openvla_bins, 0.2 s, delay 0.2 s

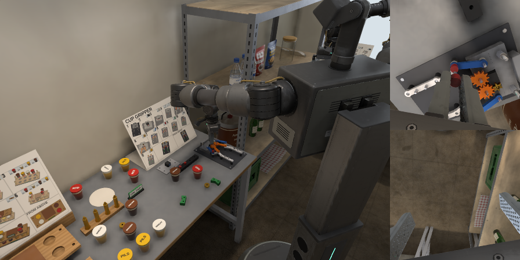R 643 -283 1329, 2 83 55, -94 -17 29, 110. L 88 56 1466, 1 83 55, -18 -54 82, 13. Base. Camera 983, -1 -83 -55

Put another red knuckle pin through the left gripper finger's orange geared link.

128 128 128 128 128 128 255 134 141 138 128 128 128 16 128 128 128
